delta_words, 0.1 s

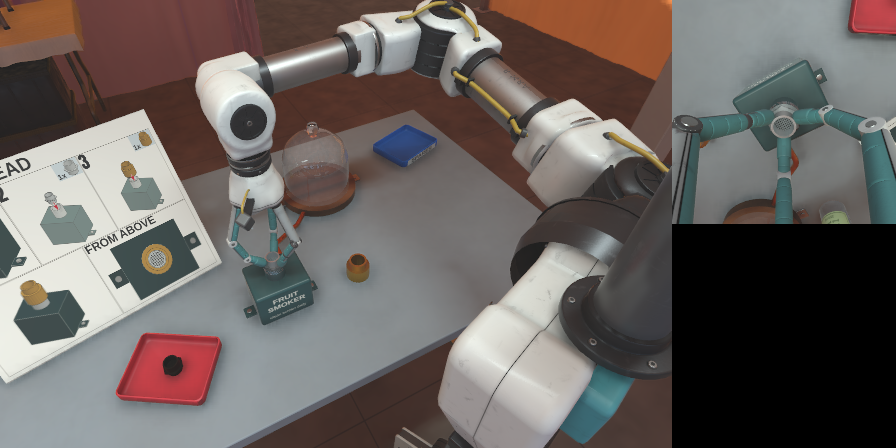R -134 560 478, 0 100 0, -85 0 53, 21, tips 0 -17 199, 14 8 199, -14 8 199. Base. Camera 688, -3 71 70, 100 4 0

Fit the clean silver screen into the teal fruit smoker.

R down 3 away 1 close 15t500506499i491495497m511494496 B500500500
